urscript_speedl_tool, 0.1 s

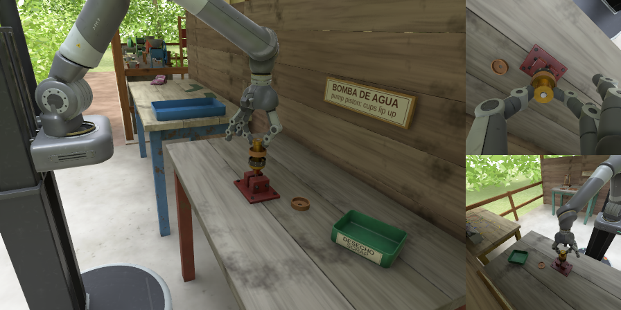R 84 324 872, 0 100 0, -82 0 57, 28, tips 0 -27 175, 30 94 176, 0 25 177, -30 94 176. Camera 1334, 0 40 92, 100 -1 0

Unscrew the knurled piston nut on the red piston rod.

speedl(in_tool([0.000, 0.000, 0.000, 0.00, 0.00, 0.29]), a=5)
rq_move(215)
set_thumb([0.000, -0.076, 0.020])
set_index([0.000, 0.000, 0.000])
set_middle([0.000, 0.106, 0.035])
set_ring([0.000, 0.000, 0.000])
